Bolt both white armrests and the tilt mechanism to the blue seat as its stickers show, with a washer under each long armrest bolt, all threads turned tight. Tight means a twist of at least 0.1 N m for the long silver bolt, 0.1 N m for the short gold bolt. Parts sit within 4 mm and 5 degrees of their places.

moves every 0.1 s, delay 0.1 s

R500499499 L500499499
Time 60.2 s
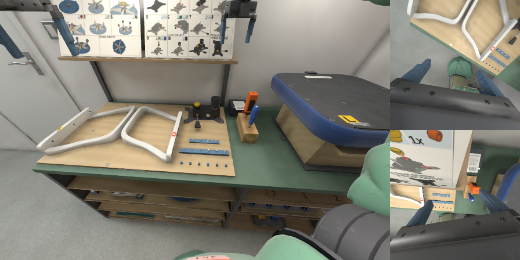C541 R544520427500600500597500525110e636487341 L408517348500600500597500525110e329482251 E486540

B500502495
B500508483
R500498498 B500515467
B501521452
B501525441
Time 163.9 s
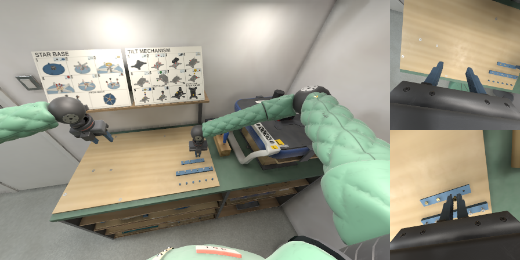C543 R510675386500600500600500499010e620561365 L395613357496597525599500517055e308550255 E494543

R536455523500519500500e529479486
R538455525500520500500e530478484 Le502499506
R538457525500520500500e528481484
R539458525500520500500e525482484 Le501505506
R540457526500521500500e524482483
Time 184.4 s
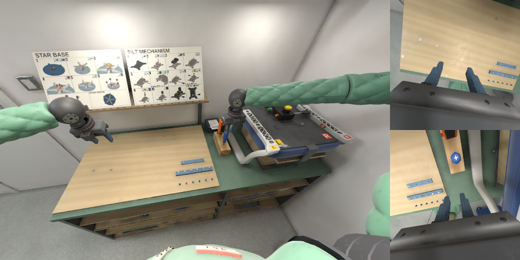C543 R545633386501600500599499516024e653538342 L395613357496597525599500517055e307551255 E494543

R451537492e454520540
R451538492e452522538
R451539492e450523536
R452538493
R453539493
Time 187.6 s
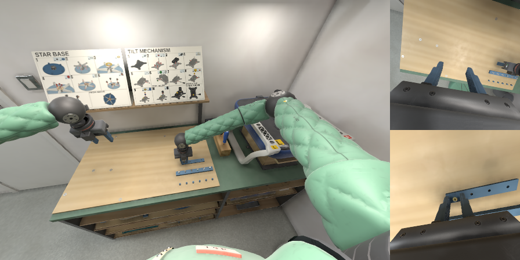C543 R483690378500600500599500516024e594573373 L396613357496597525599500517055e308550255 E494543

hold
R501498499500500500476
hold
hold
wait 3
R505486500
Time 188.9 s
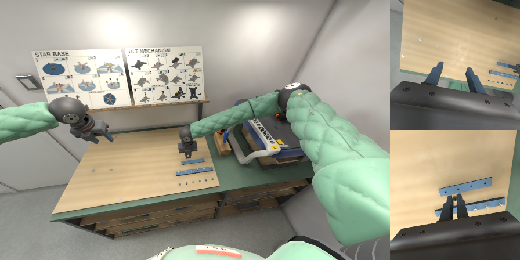C543 R495673380500600500599500516010e611559369 L396613357496597525599500517055e309551255 E494543

R550458506
R550459506e545475478 Le501502505
R551460506e545474475
R552461506e544478472
R551462505e543481470 Le502497505
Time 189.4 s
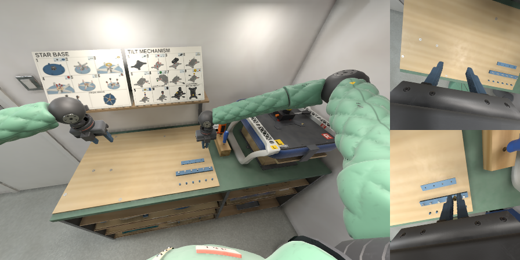C543 R522651383500600500599500516010e638545355 L395613357496597525599500517055e308551254 E494543

R553461506e542483467
R553460506e540486465
R552463505e538489464
R552463506e536490463
R554463506e534492462
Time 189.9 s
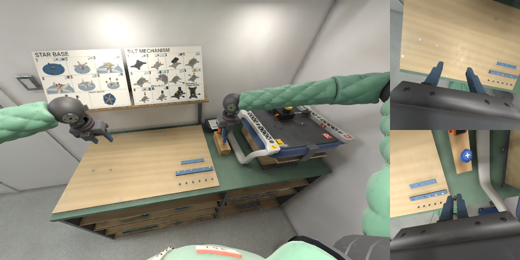C543 R550630387500600500599500516010e661536333 L395613357496597525599500517055e307550255 E494543

R554466506e529495464
R556467507e529498462
R558471507e526502463
R559477506e522502465
R562488507
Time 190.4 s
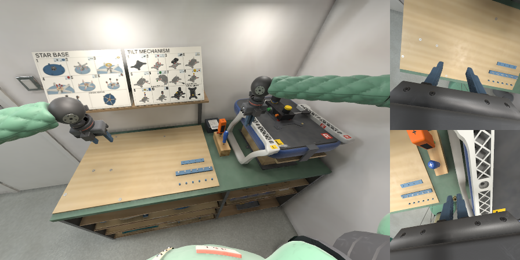C543 R579613391500600500599500516010e678536310 L395613357496597525599500517055e307550255 E494543

R562498507
R564507508
R561514507e513511475
R554516505e509508481
R541513504e505506489
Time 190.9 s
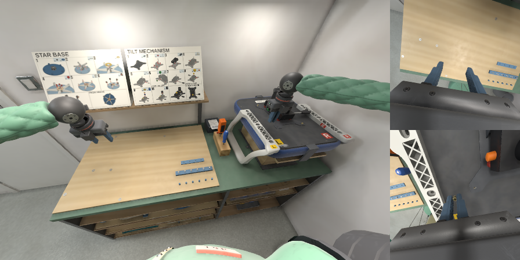C543 R612616396499600499599501516010e687543293 L394613358496597525599500517055e307550255 E494543

R523508502e502503496
hold
hold
hold
R499498499
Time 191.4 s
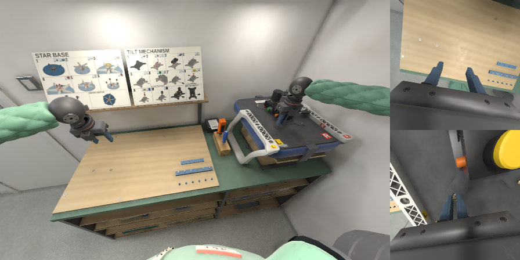C543 R621619397500600500599500516010e688544290 L394613358496597525599500517055e307550255 E494543

hold
R499498498
hold
hold
R499498499
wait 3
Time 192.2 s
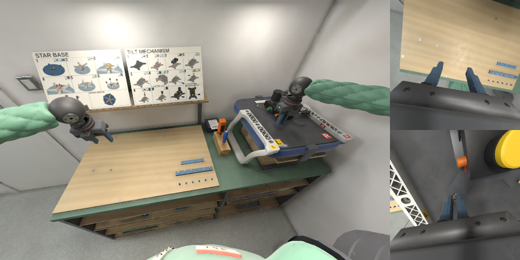C543 R621619397500600500599500516010e688544291 L395613358496597525599500517055e307550255 E494543

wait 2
R499502498
R499506497
R500507498
R500506499
R499504499
R499503499
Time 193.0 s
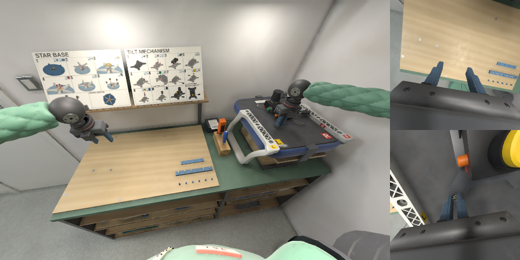C543 R621623396500600500599500516010e687545291 L394613358496597525599500517055e307550255 E494543

R500502499
R500501498
R500500498
hold
hold
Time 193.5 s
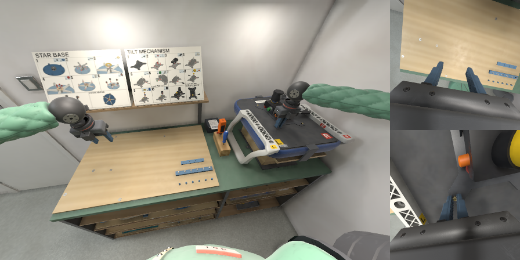C543 R621624396500600500599500516010e688545291 L395613358496597525599500517055e307550255 E494543

R500499499500500500516 L485502492499500500471
L470505486498500500500
L457507479497500499500
L451508476496500499500
L448509474496500499500
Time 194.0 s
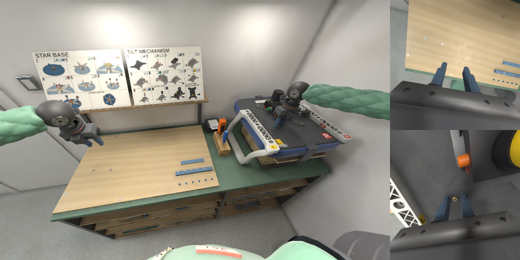C543 R621624396500600500599500516026e687545291 L381616351496598522599500517026e305552237 E494543

R499496499 L448510474495500499500
R495488498 L449509474495500499500
R489480495 L448508474495500500500
R474477490 L450508473495500500500e505502467
R459478485e493490516 L450508473495500500500e505503470
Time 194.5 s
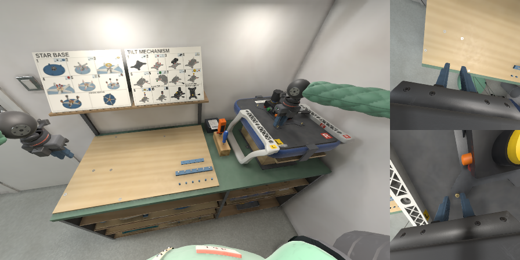C543 R617619395500600500599500516026e687544292 L353621338498599513599500516026e306553212 E494543

R449481483e490487522 L450509473495500499500e506504472
R445486481e488487526 L450509474495500499500e505502476
R441492480e485489531 L449509473495500500500e505501478
R441498480e482488534 L450508473495500500500e506500481
R443505480 L457506476496499500500e504499486
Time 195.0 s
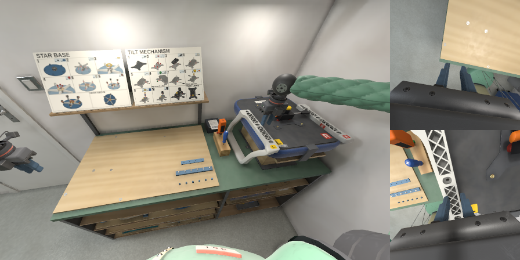C543 R588612386501600500599499516026e681538305 L326627324500600503599500516026e310554196 E494543

R445510480 L468504482497500500500e502499491
R445515480 L482501489e501499498
R445518480 L495499496e499500503
R445518480 Le499500505
R446520481
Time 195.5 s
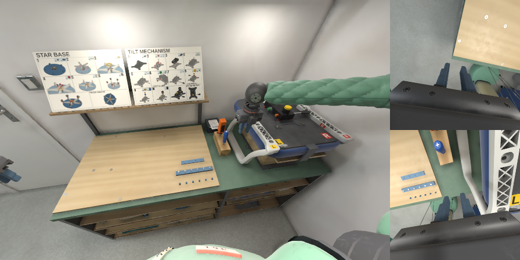C543 R558619376501600500599499516026e667533327 L314628318500600500599500516026e311554192 E494543

R447520481
R448520480
R446520480
R447520481e449509544
R446522481e446510543
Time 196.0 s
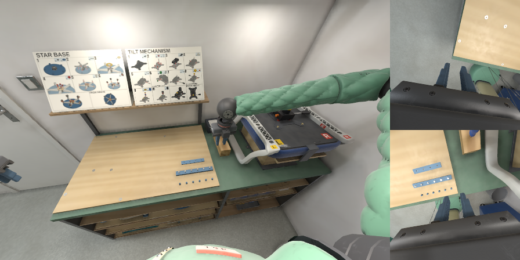C543 R529631365501600500599499516026e644537350 L314629317500600500599500516026e312554192 E494543

R447521481e443511540
R448521481e443516536
R448520481e440517533
R447522481e439521530
R447520481e436521526
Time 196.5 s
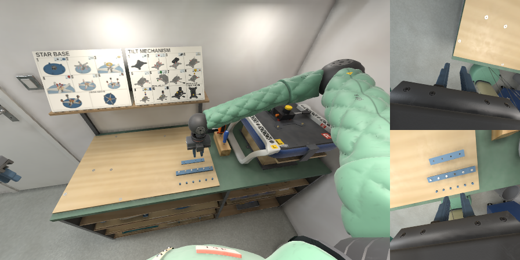C543 R500643355501600500599499516026e614544369 L315629317500600500599500516026e312554192 E494543

R447522480e436523523 Le498502506
R447519481e436521519
R447521481e436524514 Le498502507
R448521482e438525510 Le497496507
R449520481e438526506
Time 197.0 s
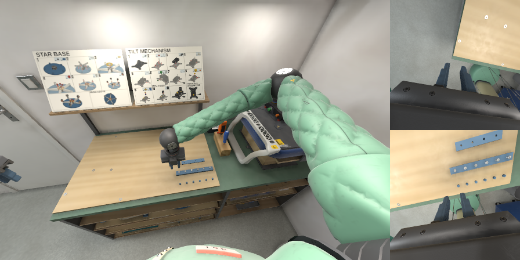C543 R470655345501600500599499516026e580556378 L315629317500600500599500516026e313554191 E494543

R448521480e438527503
R447521481e439525500
R447520482e440526496
R446521481e440525493
R447521481e442525490
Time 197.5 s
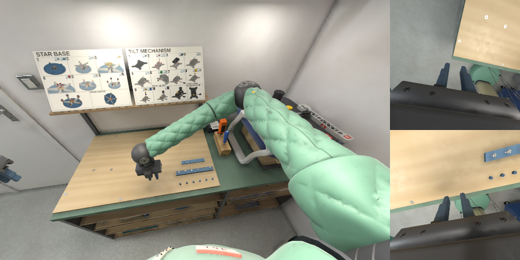C543 R441668335501600500599499516026e548569377 L315629317500600500599500516026e313554192 E494543

R447521480e441526486
R447521481e442526483
R447521482e443525480
R449520482e447525478
R455517484e453521478
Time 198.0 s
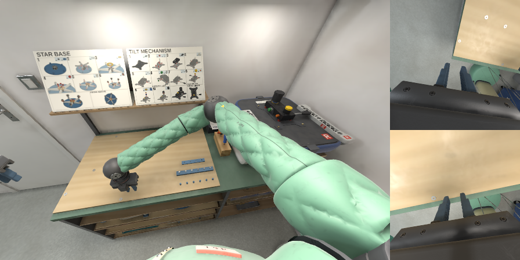C543 R412680326501600500599499516026e519581368 L316629317500600500599500516026e313554192 E494543

R464514486
R481507493
hold
hold
hold
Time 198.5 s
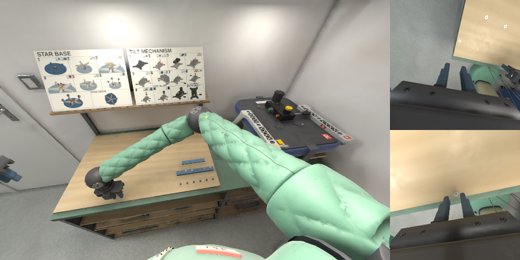C543 R399685321500600500599500516026e511585364 L316629317500600500599500516026e314554192 E494543

hold
hold
L500499499
R501499500
L501498500
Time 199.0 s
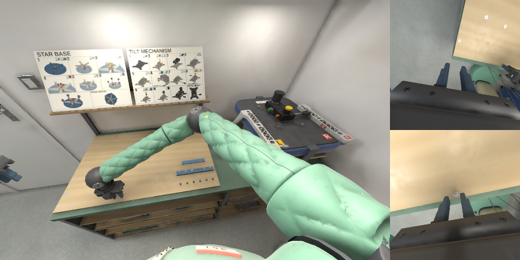C543 R399685321500600500599500516026e510585364 L316629317500600500599500516026e314554192 E494543

hold
hold
hold
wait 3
R502506500
R503514500
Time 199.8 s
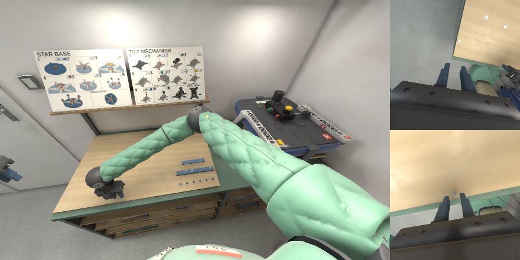C543 R399686322500600500599500516026e510586363 L316629318500600500599500516026e313554192 E494543

R502515500
R501512499
R501507499
R501505500
R501504500
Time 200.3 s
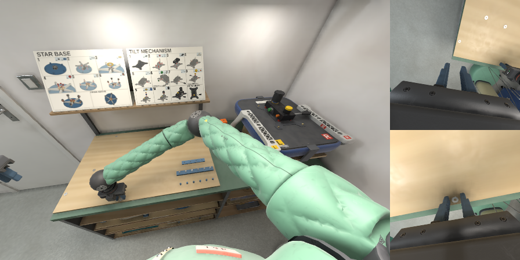C543 R400692322500600500599500517026e510590362 L316629318500600500599500516026e313554192 E494543

R501505500e494503496
L501499500
hold
hold
hold
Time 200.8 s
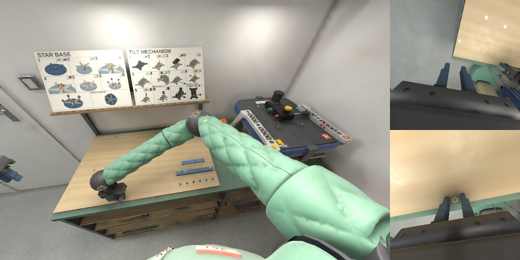C543 R399693322500600500599500517026e509590362 L316629318500600500599500516026e313554193 E494543

R501505500500500500474
hold
hold
hold
R502505499
hold
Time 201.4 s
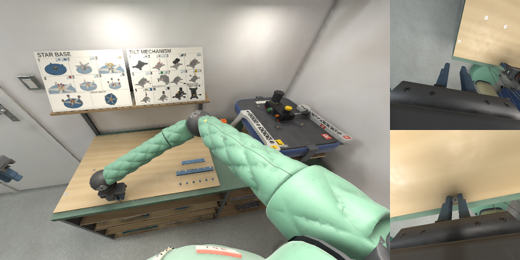C543 R399693322500600500599500517015e509589362 L316629318500600500599500516026e313554193 E494543

hold
R504494500
R509484502
R520480509
R533484515e526488514
R541489518e532489515
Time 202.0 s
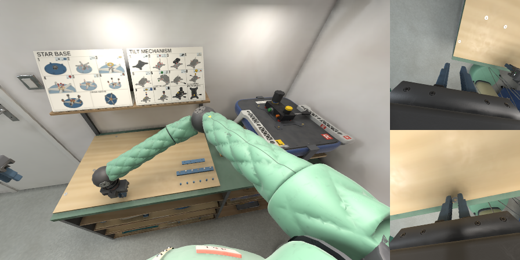C543 R408687326500600500599500516015e519584367 L316629318500600500599500516026e314554192 E494543

R542492519e535490514
R543493520e535492512
R541494519e534493510
R541495518e536493509
R542495519e537492508
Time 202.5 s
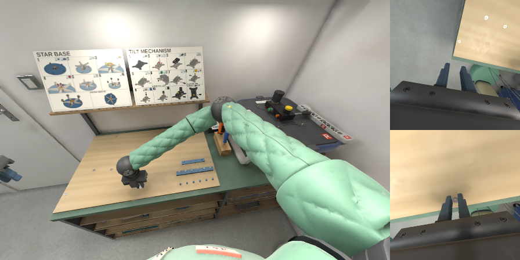C543 R430683337500600500599500517015e540578374 L316629317500600500599500516026e313554192 E494543

R542494520e538492507
R543495520e539491506
R543496519e537492504
R542496520e537490503
R542496520
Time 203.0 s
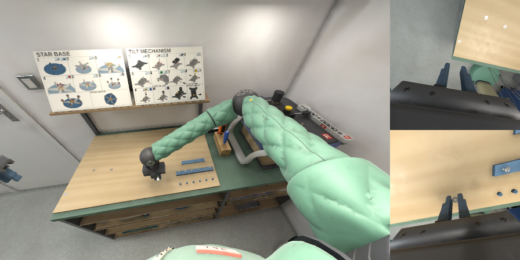C543 R452681348500600500599500516015e563572377 L315629317500600500599500516026e313554192 E494543

R542496520
R542498520
R541500519e534494497
R535504516e527496497
R527508512e518501497
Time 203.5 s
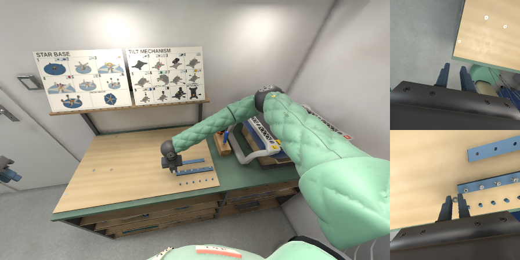C543 R473682359500600500599500516015e584568376 L315629317500600500599500516026e312554192 E494543

R515507505
R505501501
hold
hold
hold
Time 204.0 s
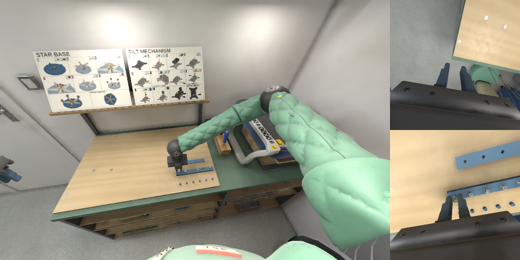C543 R477684360500600500599500517015e587568376 L315629317500600500599500516026e313554192 E494543

hold
hold
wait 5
R501502498500500500508
R501505498
R501506499
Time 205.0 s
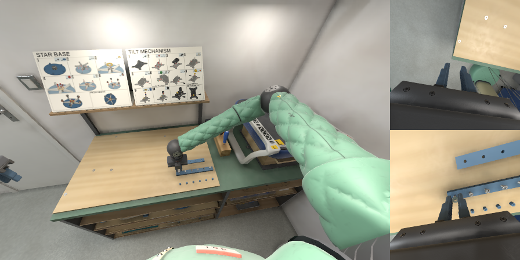C543 R477685360500600500599500517015e587569376 L315629317500600500599500516026e312554192 E494543

R501505499
R501503499
R501501500500500500508
hold
hold
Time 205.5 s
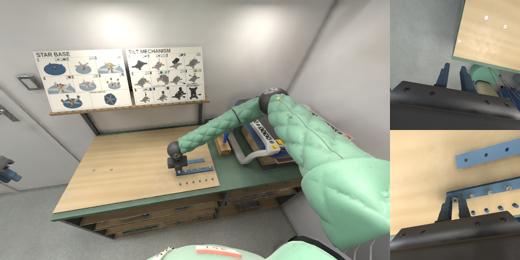C543 R477687360500600499599500517015e586571376 L315629317500600500599500516026e312554192 E494543

hold
R505488501501501500490
R510476503502503500500e507483501
R522466509502506499500
R535463513502508498500
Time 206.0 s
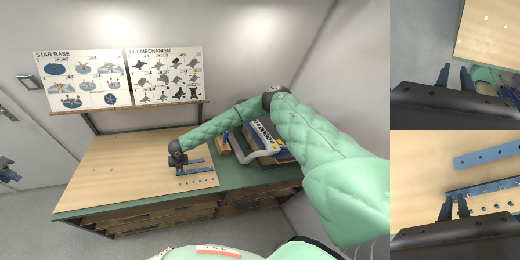C543 R480680361501600501599499513015e592564375 L315629317500600500599500516026e313554192 E494543

R544463518503509498500e538471492
R548465519503509498500
R551464521503510497500
R551464521503510497500e543474483
R550466521503510497500e539474482
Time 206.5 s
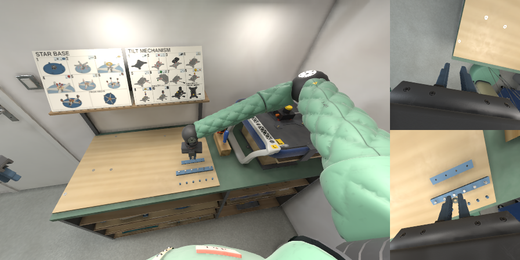C543 R503660372505600506600495496015e617548367 L315628317500600500599500516026e312554192 E494543

R551467521503510497500e538475480
R551468521503510497500e538478478
R552467521504510497500e537481476
R551467521504510497500e535483475
R551467521504510497500e534484474
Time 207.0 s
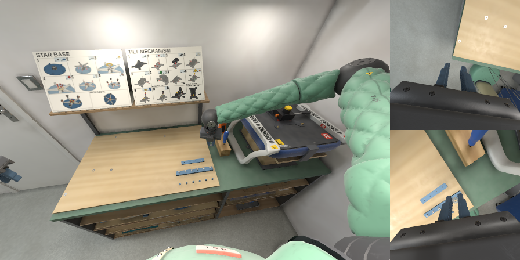C543 R531643383511599511597491477015e640536353 L314629317500600500599500516026e312554192 E494543

R552468521503510497500e532485473
R551468521503511497500e529488474
R552469521504511497500e526489474
R553468522504511497500e526490473
R552470520504511497500e524493474
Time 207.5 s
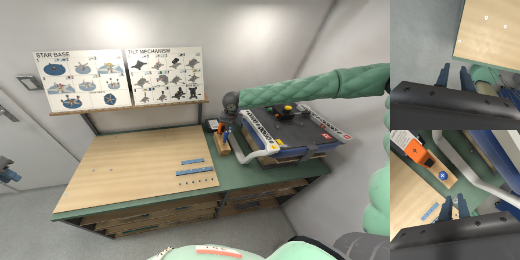C543 R558626396519597514590489458015e658529337 L314629317500600500599500516026e312554192 E494543

R553470521504511497500e522495475
R553472521504511497500e518495478
R555473522504512497500e516496479
R555476522504512497500e513498482
R556478522504512497500e511499484
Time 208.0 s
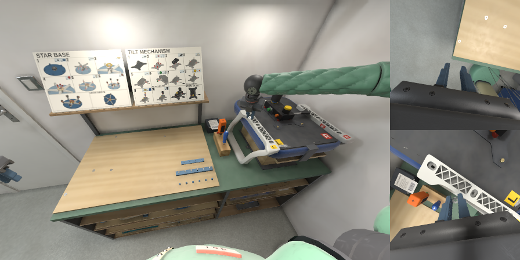C543 R587611408526595516578489438015e670527322 L314629318500600500599500516026e311554192 E494543

R557480522504511497500
R557482521504511497500
R558483521504512496500e506501491
R559484522504512496500e505499492
R560486522504512497500e504500494
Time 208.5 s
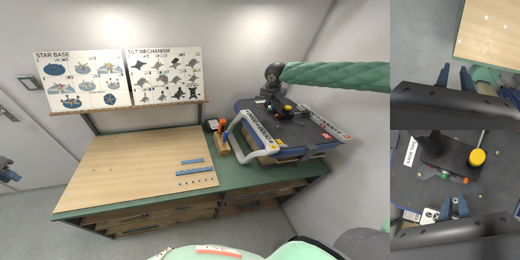C543 R617601420535592516562490422015e675528313 L314629318500600500599500516026e311554192 E494543

R560490520504511497500e503502496
R560493519504511497500e501502499
R561497518504511497500e500504501
R562501519504511497500e499504503
R560505518504510497500e497503506
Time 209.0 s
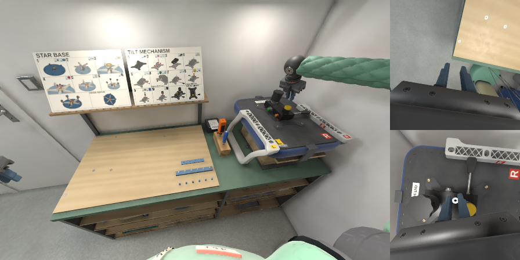C543 R650598432543590513543493410015e678530310 L314629318500600500599500516026e311554192 E494543

R560508518505510496500e496504508
R559512518505511496500e493506514
R553519519504511497500e489507521
R544526518504510497500
R528530514503508497500e489518521
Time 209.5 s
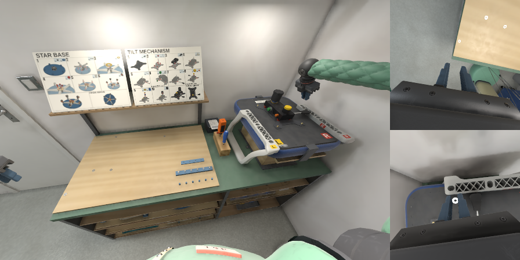C543 R680606442550586510524497403015e675534315 L314629318500600500599500516026e311554192 E494543

R512530509503506498500e491521518
R502519503e493511513
Re495502508
hold
hold
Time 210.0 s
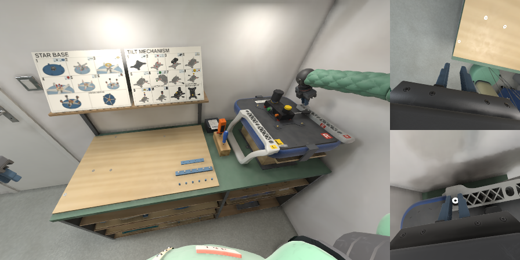C543 R686616445552585509517500401015e674538318 L314629317500600500599500516026e311554192 E494543

hold
R500500500
R500501500
hold
R499499499
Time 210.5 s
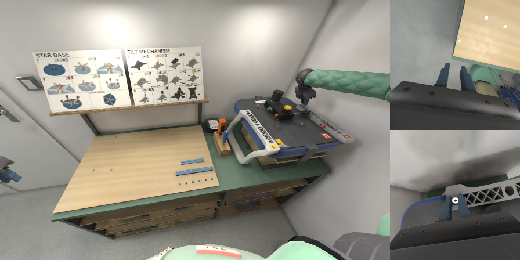C543 R685616446552585509517500401015e673539318 L314629317500600500599500516026e311554192 E494543

hold
hold
hold
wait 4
R501498498
R501497497
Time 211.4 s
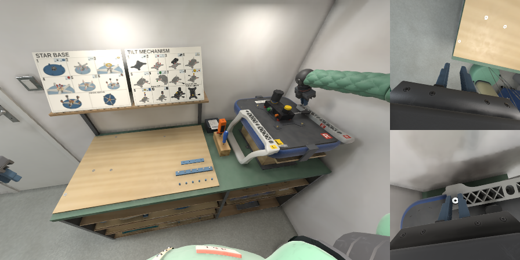C543 R685616446552585509517500401015e673539318 L314629317500600500599500516026e311554192 E494543

hold
hold
hold
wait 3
R501502499
R500505499
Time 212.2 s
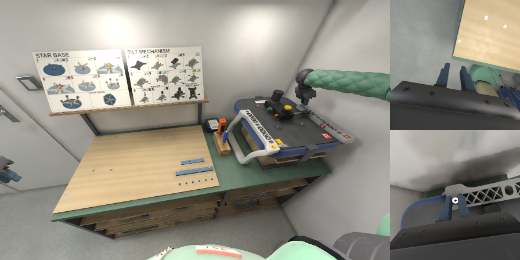C543 R685617445552585509517500401015e674539318 L314629317500600500599500516026e311554192 E494543

R500505499
R500503499
R500501499
hold
hold
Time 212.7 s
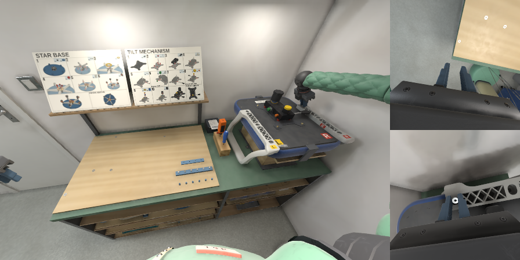C543 R685619445552585509517500401015e673540318 L314629317500600500599500516026e311554192 E494543

R501499499500500500511
hold
R500499499
hold
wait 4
R500496498
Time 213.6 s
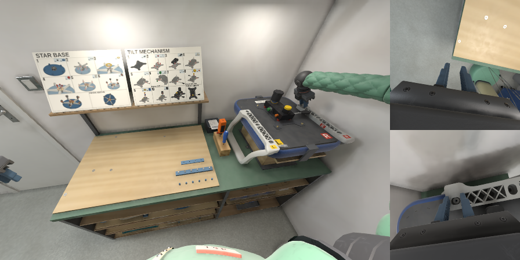C543 R685619445552585509517500401026e673540319 L314629317500600500599500516026e311554192 E494543

R500484496500499500500
R498470492500497500500
R486462484500494500500
R471462477499491501500e510490481
R457467476499490501500e508492484
